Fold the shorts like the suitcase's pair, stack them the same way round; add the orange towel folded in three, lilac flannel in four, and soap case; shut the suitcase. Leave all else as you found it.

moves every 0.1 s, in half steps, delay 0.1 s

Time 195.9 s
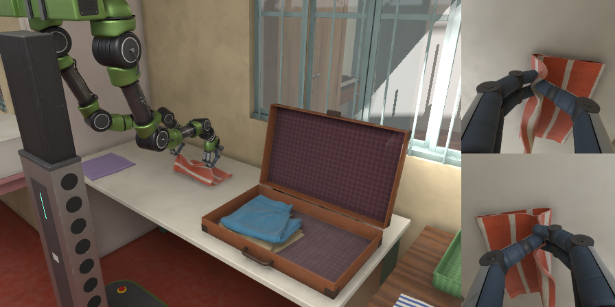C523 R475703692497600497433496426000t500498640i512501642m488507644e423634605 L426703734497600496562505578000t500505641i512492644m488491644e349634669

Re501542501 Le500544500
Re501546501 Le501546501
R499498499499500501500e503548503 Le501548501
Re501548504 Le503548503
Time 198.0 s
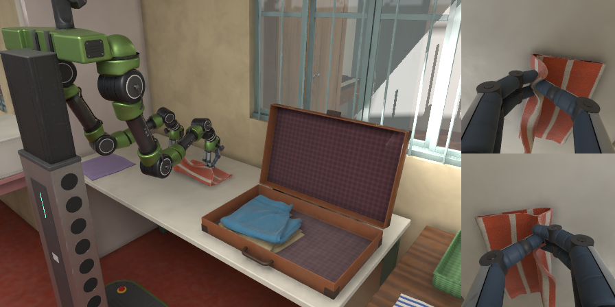C523 R476703693496600496433495426000t500498640i512501642m488507644e425661608 L426704735497600496562506578000t500505641i512492644m488491644e351661670

R526514528 L520516525500500500500
R526518528499500501500 L519518524
R524518527 L520518522500500500500
R524518527 L519520521
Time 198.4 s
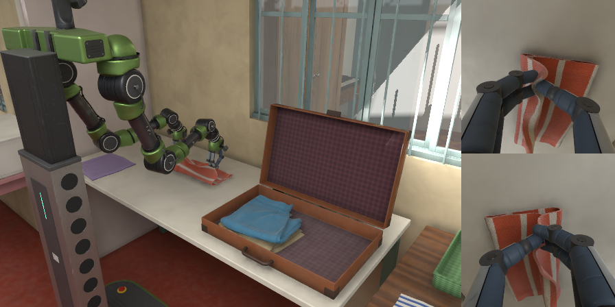C523 R481706698496600495433494426000t500498640i512501642m488507644e429658613 L430707739496600495562506578000t500505641i512492644m488491644e355659674

R523520525 L519522521500500500500
R523522525 L517524520
R523524525 L517524520500500500500
R521526524 L516526521
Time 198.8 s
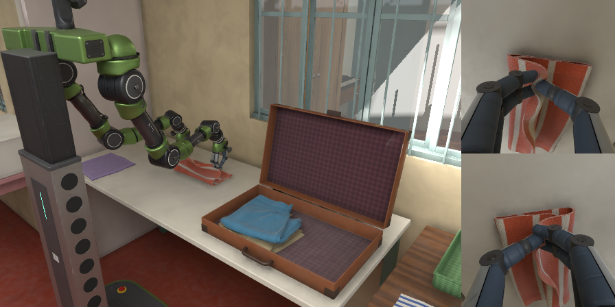C523 R485710703496600495433493426000t500499640i512501642m488507644e432655619 L434711743496600495562507578000t500505641i512492644m488491644e359656678

R520528522 L514526520
R520530520 L513528518
R520530520 L514528517
R517530517 L513528515
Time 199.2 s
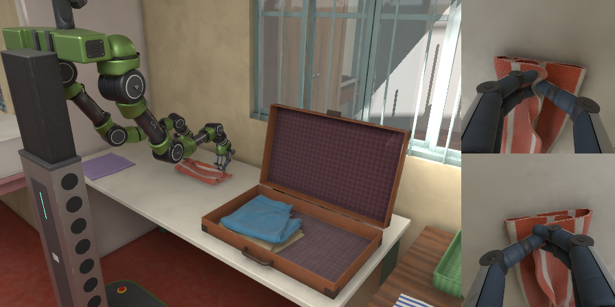C523 R490717708496600495433493426000t500499640i512501642m488507644e436651624 L437717748496600495562507578000t500505641i512492644m488491644e362653681

R513526515 L510524513
R509520511 L506518508
hold
L500502500
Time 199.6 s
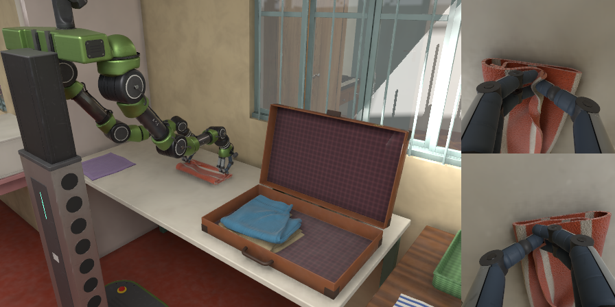C523 R492721710496600495433493426000t500499640i512501642m488507644e438648627 L439721750496600495562507578000t500505641i512492644m488491644e364651683

hold
hold
hold
Lt500480488m500519491
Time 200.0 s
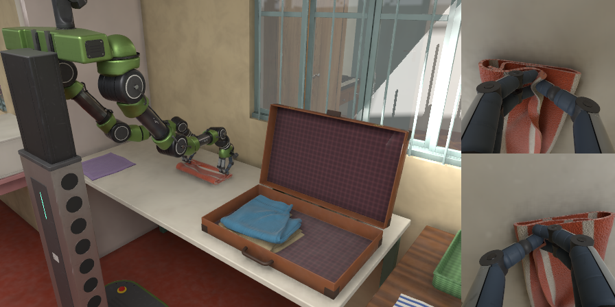C523 R492721710496600495433494426000t500499640i512501642m488507644e438648627 L439721750496600495562507578000t500505641i512492644m488491644e364651683

R500498500t500512494i500492496m500486494 L500498500t500481489i500517491m500518491
R500498500501500499500t500498501i500504501m500498499 L500498500501500499500t500487494i500512495m500513495
Rt500487505i500513504m500507502 L501496501t500502501i500500499m500501500
R499496499t500482505i500514503m500511502 L501496501503500497500t500512504i500492502m500493502
R500496500501500499500t500484505i500510503 L503496503t500514505i500491503m500491502
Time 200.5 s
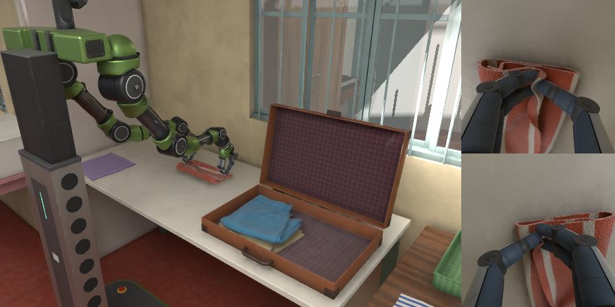C523 R492721711496600496433494426007t500488644i512511645m488512646e438648627 L439721750497600496562505578003t500509642i512489645m488489645e364651683

R500496500t500489502i500509501m500509501 L503498503t500516504i500488502m500488501
R500496500503500497500t500496500m500505500 L504498504501500499500t500507502i500494501m500494501
R501496501t500496500i500507500m500506500 L506498506t500506500i500494500m500494500
R503496503503500497500i500504500m500503500 L507498507504500499500t500502499
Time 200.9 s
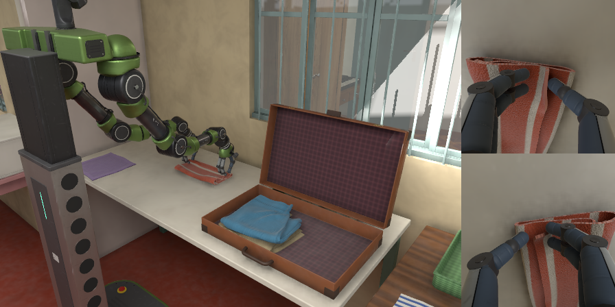C523 R492721711497600497433496426025t500478646i512520647m488521647e438648626 L440721751498600497562504578026t500523646i512479647m488479647e365651684

R504496504t500494500i500506500m500506500 L510498510t500505500i500494500m500494500
R504496507503500497500t500496500i500504500m500503500 L514496514503500497500t500503500i500497500m500497500
R506496508503500497500t500494500i500507500m500506500 L517496517503500497500t500506500i500494500m500494500
R506498508503500497500t500497500i500504500m500503500 L519496518503500497500t500503500i500497500m500497500
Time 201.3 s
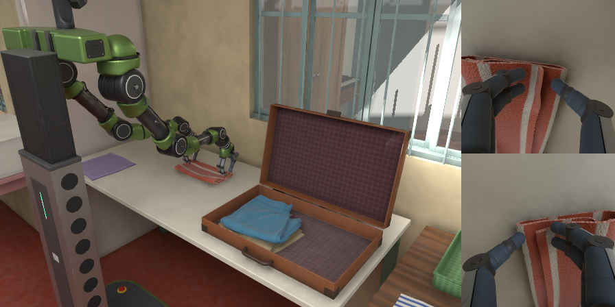C523 R493720713499600498432498426037t500472646i512526647m488526647e438648627 L443720754499600498562502578036t500528646i512474647m488474647e367649686

R504496507t500494500i500506500m500507500 L517498517503500497500t500506500i500493500m500493500
R501496507503500497500t500497500i500503500m500504500 L519496515503500497500t500503500i500497500m500496500
R501494507t500495500i500505500m500505500 L516496513503500497500t500505500i500495500m500495500
R500492506 L516492513503500497500
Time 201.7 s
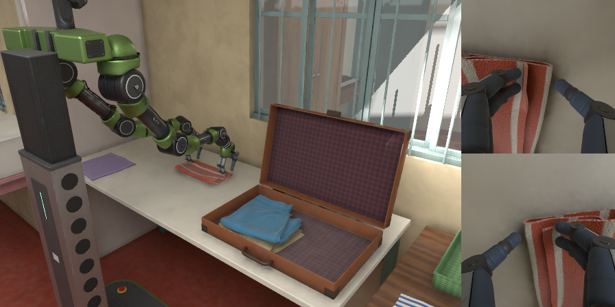C523 R494720714500600500432500426049t500467646i512532647m488532647e438647628 L447720757500600500562500578049t500533646i512468647m488468647e371645688

R500490506501500499500 L513492510503500497500
R497490506i500501500 L513492510503500497500
R496490504 L510492507
R496490501 L506492503
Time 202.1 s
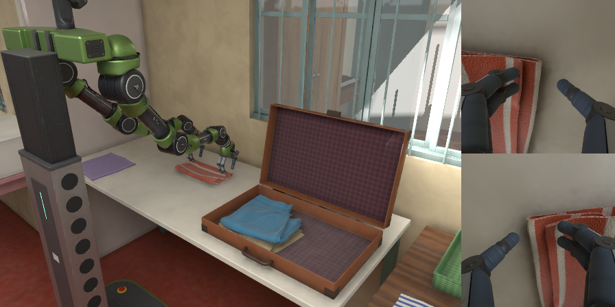C523 R494718716501600500432501426052t500465646i512534647m488534647e438646629 L449719759502600501562498578051t500535646i512466647m488467647e373643690

R494490500499500501500 L501490496499500501500
R491488497497500503500 L497486492497500503500
R490486496496500504500 L496484487496500504500
R486488492496500504500 L491484483494500506500
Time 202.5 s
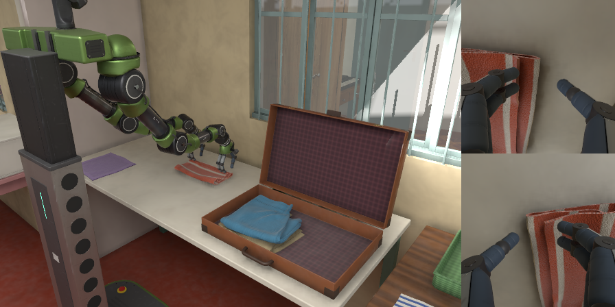C523 R493717715499600498432498426052t500465646i512534647m488534647e438646629 L449717758500600500562500578051t500535646i512466647m488467647e373643690

R483488489494500506500 L487482479493500507500
R482488487 L486482477494500506500
R489490492497500503500 L489488483496500504500
L493494490
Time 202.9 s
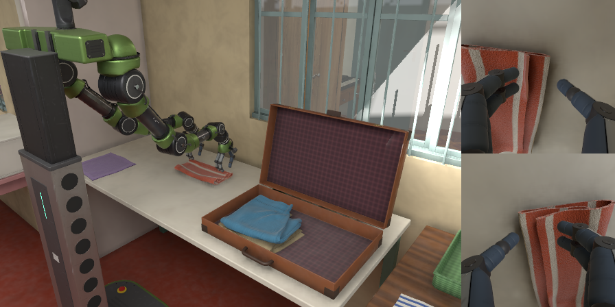C523 R491715714497600496432495426052t500465646i512534647m488534647e437647628 L447715755497600497562505578051t500535646i512466647m488467647e372644688

hold
R499498499
hold
Rt500499500i500501500m500501500 Lt500501500i500499500m500499500
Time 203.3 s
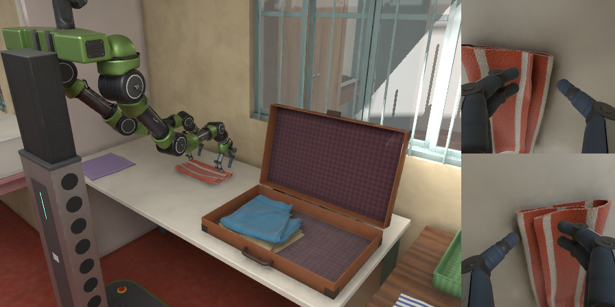C523 R490715714496600496432495426052t500465646i512534647m488534647e437647628 L447715755496600496562505578051t500535646i512466647m488467647e372644688

R499502499499500501500 L499502496
R497508500t500497500i500503500m500503500 L497508494499500501500t500503500i500497500m500497500
R499514501496502501500t500498500 L499514493496500501500t500502500
R497518503494502503500 L499518493494498503500
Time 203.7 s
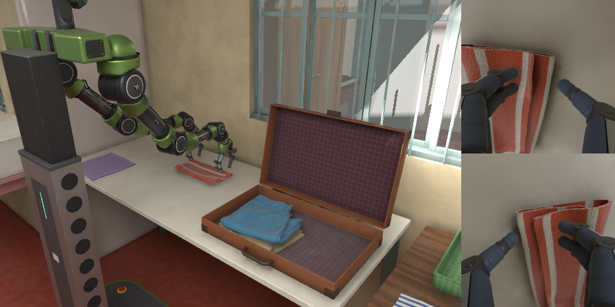C523 R490717714496600495432493427056t500463646i512536647m488536647e438646630 L447716754496600495562507578055t500537646i512464647m488464647e372644689

R499520504494502503500 L499522493493498504500
R496520504496502504500 L497522492494498506500
R497516503496502504500 L499518493
R499512501 L497512492497500503500
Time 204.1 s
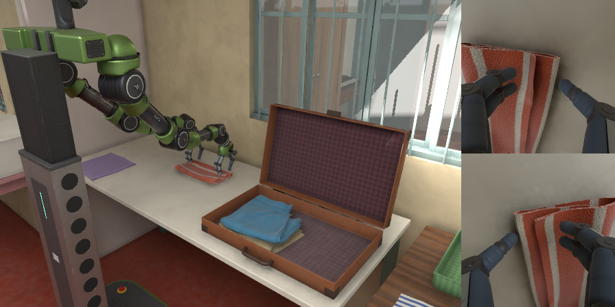C523 R490721715493599491432488428057t500463646i512537647m488536647e440642634 L447721753493599491561511579056t500537646i512464647m488464647e375641691

R499506499499500501500 L497506494
hold
hold
hold
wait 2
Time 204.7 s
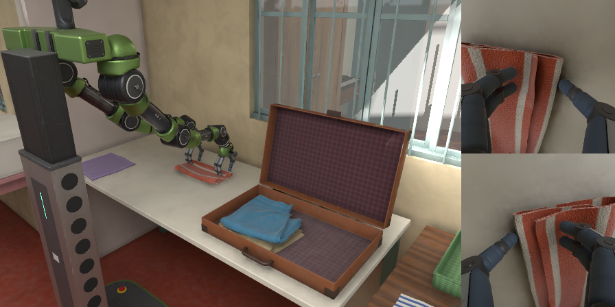C523 R490722715492599491432488428057t500463646i512537647m488536647e441641635 L447722753492599491561512579056t500537646i512464647m488464647e376640691

R499496499 L497496497
hold
R497494497
R497496497
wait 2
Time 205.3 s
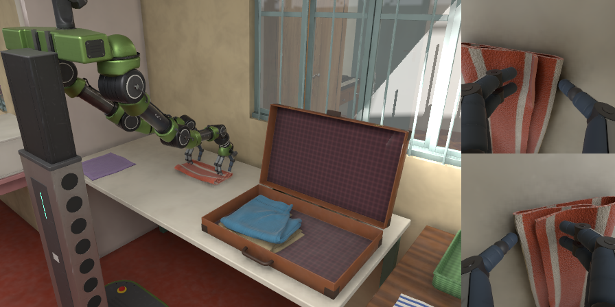C523 R490721715492599491432488428057t500463646i512537647m488536647e441641635 L447721753492599491561512579056t500537646i512464647m488464647e375640691

hold
R500500497 L499500499
R499504496 L497502497
R499506496 L497504497
R497506497 L497506497
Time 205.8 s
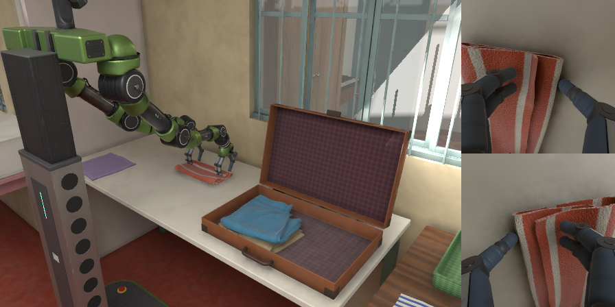C523 R490722715492599490432488428057t500463646i512537647m488536647e441640635 L447722753492599491561512578056t500537646i512464647m488464647e376640691

R497504497 L497506497
R497506497 L497504497
R497506497 L497504497
R497506497 L497504497
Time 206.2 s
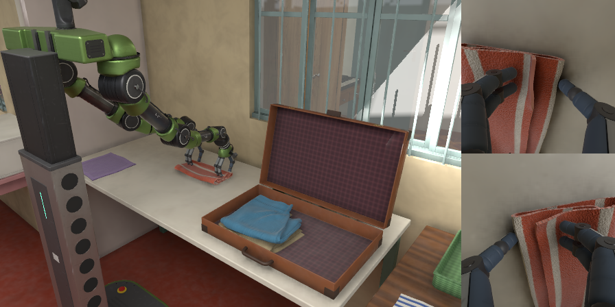C523 R490724715492599490432488428057t500463646i512537647m488536647e441640635 L447723753492599491561512579056t500537646i512464647m488464647e376639691

R497506497 L496506496
R496506496 L496506496
R496506496
hold
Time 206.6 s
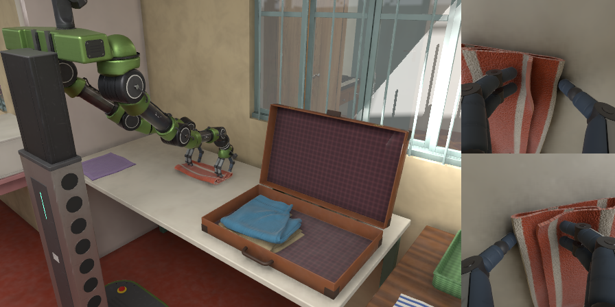C523 R490724715492599491432488428056t500463646i512537646m488536647e441639636 L446724752492599491561512578056t500537646i512464647m488464647e376639692

L497502497i500499500
hold
Lm500499500
Rt500499500
Rm500501500 Li500499500
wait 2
L497502497
R496504496503500497500 L497504497503500497500m500498500
Rt500503499i500498500m500498500 L496504496t500496499i500502500m500502500
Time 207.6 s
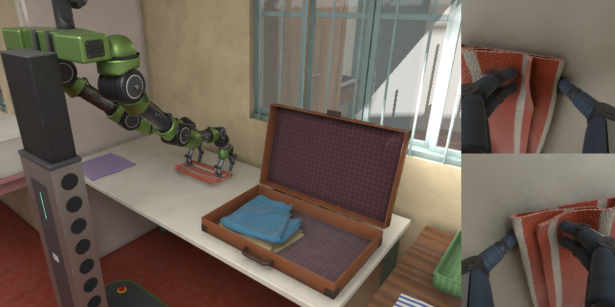C523 R490724715492599491432488428057t500463646i512537646m488536646e441640636 L446725752492599491561512578056t500537646i512464646m488464646e376639692

R496504493t500510498i500493499m500493499 Lt500488498i500509499m500509499
R496504493t500518496i500486498m500486498 L494502494t500478494i500517497m500517497
R496504496t500528491i500477495m500477495 L496502496t500469489i500526494m500526494
R496504496t500529488i500473493m500473493 L496504496t500474490i500524494m500525494
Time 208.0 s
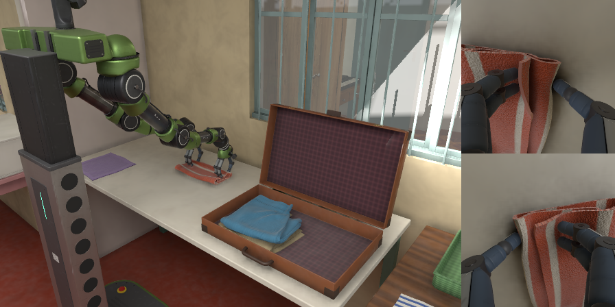C523 R489724714493599491432489428036t500476643i512529645m488529645e440641635 L446725752493599491561511579030t500521642i512474645m488474645e375641691

Rt500519493i500480495m500481495 Lt500487497i500515497m500516497
R497504494t500507498i500490498m500490498 L496502496t500495500i500509499m500508499
R496502493t500497503i500499501m500499501 L494500494t500504503i500501501m500500501
R496504493t500488506i500506503m500506503 Lt500512505i500495502m500494502
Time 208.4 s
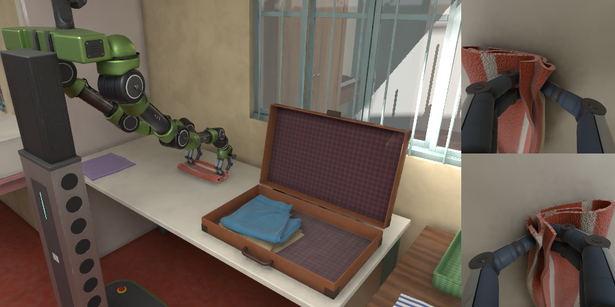C523 R489725714493599492432489428009t500490639i512516643m488516643e440642634 L446725752493599492561511579009t500510640i512484644m488484644e374642690

R496506490t500485506i500509503m500509503 L496504493t500514505i500492503m500491503
R496506490499500501500t500489505i500507504m500507504 L494504492t500510504i500493503m500493503
Rt500494503i500507504m500506503 Li500494503m500494503
R494506492t500504499i500501501m500500501 L493504493t500496499i500500501m500500501
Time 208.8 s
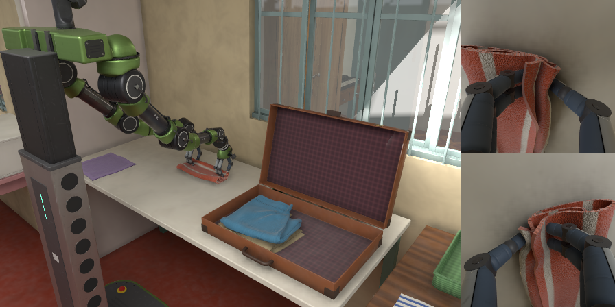C523 R489724714493599492432489428028t500474646i512520645m488520646e439642633 L445724751493599492561511579028t500525646i512480646m488480646e374643689

R493506490t500520493i500490497m500489497 L493504493t500484495i500509498m500509498
R493506490t500531486i500480493m500480493 L493506493t500474489i500517494m500518494
R494504492t500529485i500478492m500478491 L494504494t500471484i500523490m500523490
Ri500480492m500479491 L496502496499500501500t500476487i500521491m500521491
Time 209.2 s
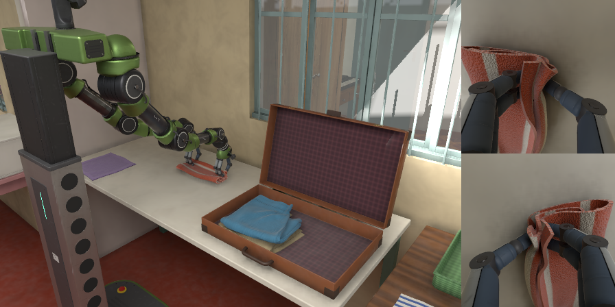C523 R488724713493599491432489428008t500489641i512513644m488515644e439644632 L445725750493599492561511579008t500512642i512486644m488487644e373643688

R497506494 L496502496i500520492
R496506493i500481492m500479491 L496504496
L494504494
R494504492 L493504493
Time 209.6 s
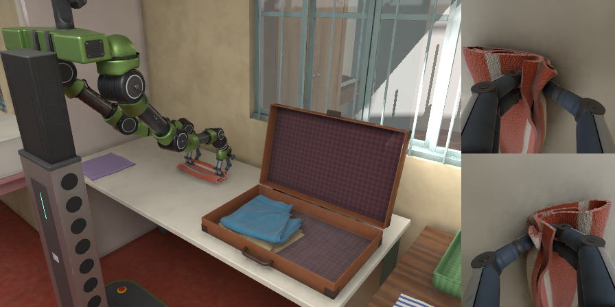C523 R487725713493599491432489428007t500489641i512512644m488514644e438644632 L444725750493599491561512579007t500512642i512487644m488488643e373644688

L493504493
R494506492499500501500 L493504493
R494506492
L494504494
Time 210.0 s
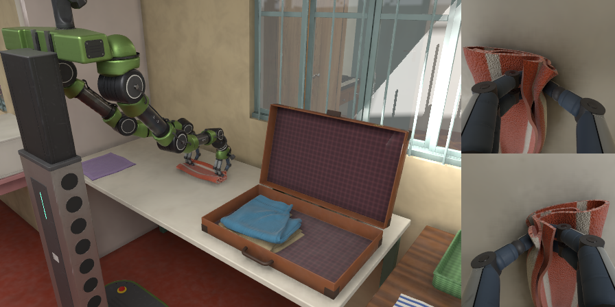C523 R487724712493599491432489428007t500489641i512512644m488514644e438645631 L444725749493599491561512579007t500512642i512488644m488488643e372645688

hold
hold
L496506496
hold
L496504496
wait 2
R496498493501500499500 L494498494501498499500
R496490490503502497500 L493490493
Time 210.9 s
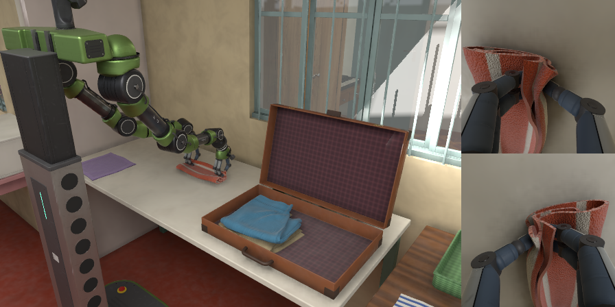C523 R487724712492599491432488428007t500489641i512512644m488514644e438645631 L444725749493599491561511579007t500512642i512488644m488488643e371645687

R494480489504502496500 L491478492506498497500i500520491
R494468489506502494500 L491468492507498496500
R491462489507502493500t500522488 L490462490508498494500m500519492
R491460489507502493500 L490458490508498494500
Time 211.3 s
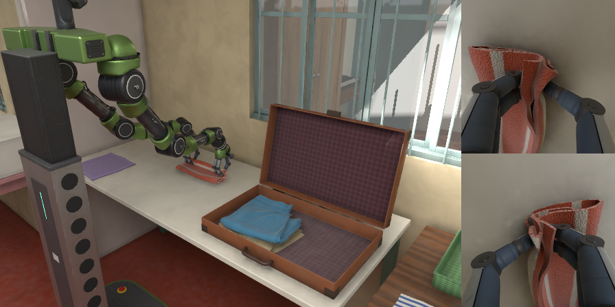C523 R486720711496600495431493428007t500489641i512512644m488514644e434650625 L443720748495600495560507580007t500512642i512488644m488488644e367650683

R491460489507502493500 L490458490508498494500
R491460489508502491500m500479491 L490460490507498493500t500476487
R490460487508502491500 L489462489508498491500
R489462486508502491500 L489462486508498491500
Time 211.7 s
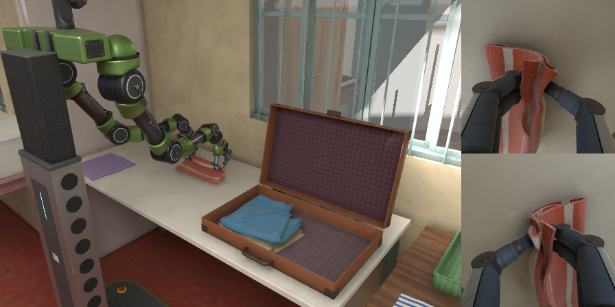C523 R485714709500600499430499429007t500489641i512512644m488514644e431654620 L441714746499600499559501581007t500512642i512488644m488488644e362654679

R487462485508502494500 L487462485510498493500
R487464485508502494500 L487462485508498494500
R489470486508502494500 L489470486507498496500
R490478490 L491476489506498494500
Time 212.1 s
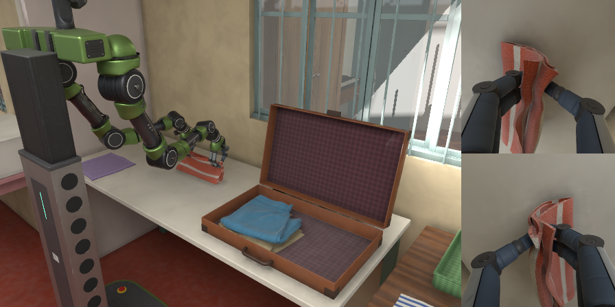C523 R483707707505600505429507430007t500489641i512512644m488514644e427658615 L439706744504600505558494581007t500512642i512489644m488488644e358657674

R494488494i500482492
R497494497 L497494497501500499500
Lt500475486
hold
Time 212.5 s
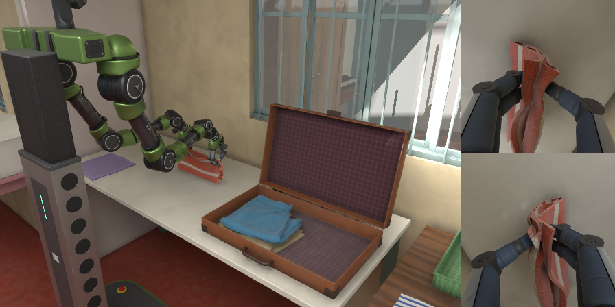C523 R482705706505600506429508430007t500489641i512512644m488513644e427658614 L439705743505600506557492581007t500512642i512489644m488488644e357658673

R500498497501500499500
hold
hold
hold
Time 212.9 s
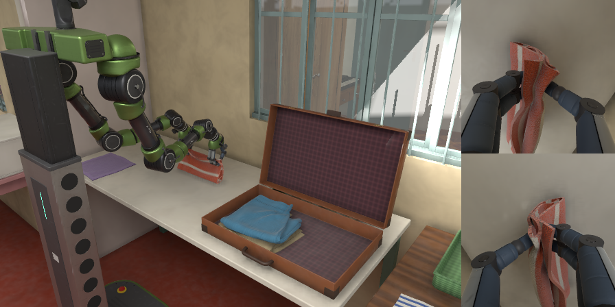C523 R482705706506600506429509430007t500489641i512511644m488513644e427658613 L439705743505600506558492581007t500512642i512489644m488488644e357658673

hold
hold
R496488496 L496488496501500499500
R491476492503500497500 L491474492503500497500
R486460486504500496500 L487458485504500496500
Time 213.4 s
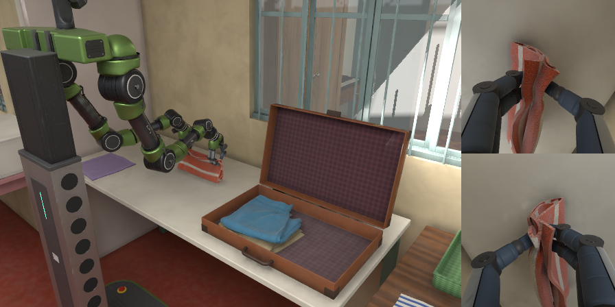C523 R481703705506600507429510430007t500489641i512511644m488513644e426659613 L438703743506600507557491581007t500512642i512489644m488488644e356659673

R483448480506500494500 L483448480506500494500
R480440478506500494500 L480442478506500494500
R479440476506500494500 L477442475507500496500
R477442475507500496500i500482492 L476442473507500496500
